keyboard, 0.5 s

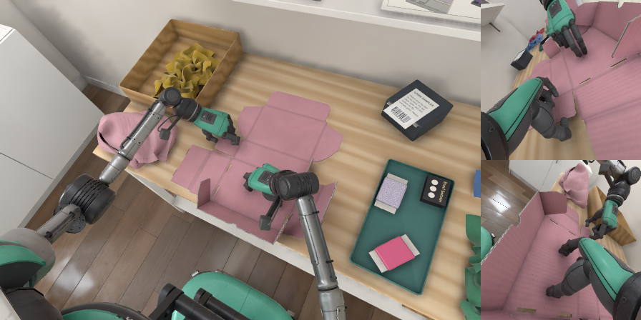R -81 759 273, 0 100 2, -80 -1 61, 79, tips 15 -2 124, 24 91 126, 6 93 125, -10 41 64, -22 39 58. L -196 761 451, 12 99 -3, -94 12 33, 31, tips 15 -15 108, 16 -78 108, 6 -44 74, -10 -40 66, -22 -39 60. Base. Camera 776, -17 88 45, 98 19 0

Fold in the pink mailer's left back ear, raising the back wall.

R> x1 L> d16 r33 s9 x5 thumb 1 -1 -1
